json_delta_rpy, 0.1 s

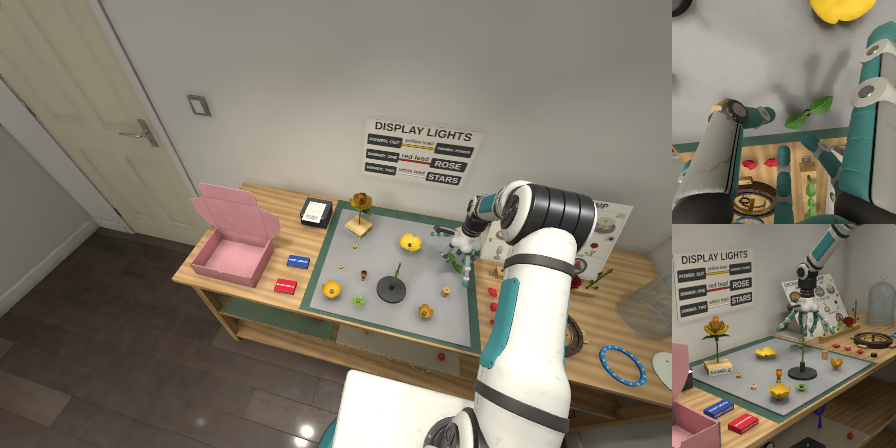R 681 -85 103, 0 0 -100, 47 -88 0, 45, tips 0 -31 147, 113 -37 129, 18 24 147, -18 25 147, -113 -36 129. Base. Camera 20 205 937, 64 16 -75, 24 -97 0

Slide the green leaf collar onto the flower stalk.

{"arm": {"position": {"x": 4.4, "y": -11.0, "z": -11.2}}}
